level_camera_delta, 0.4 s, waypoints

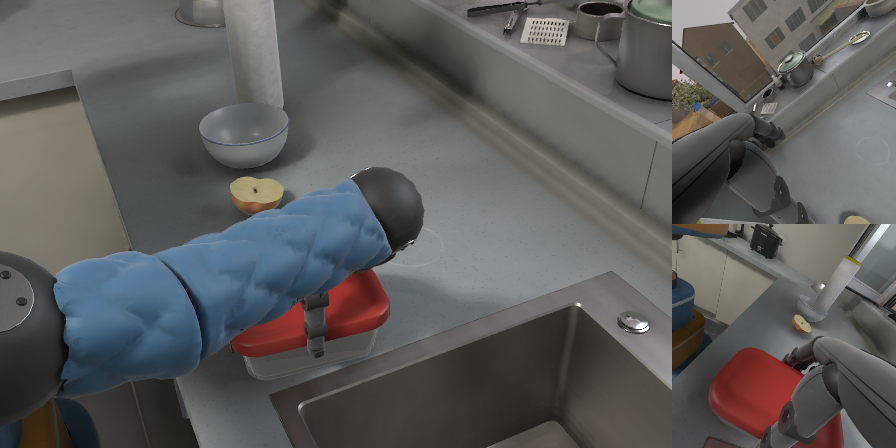R -60 502 569, -18 98 2, -27 -7 96, 96, tips 16 -11 122, 29 103 124, 6 100 125, -17 101 121. L -77 236 859, 0 100 0, -92 0 -40, 96, tips 17 13 122, 29 -106 123, 6 -107 125, -18 -107 121. Camera 566, -3 58 82, 100 5 0

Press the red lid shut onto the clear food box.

R499502500500500500501t500482491i503522487m500521489r498515493 L500500500500500500500
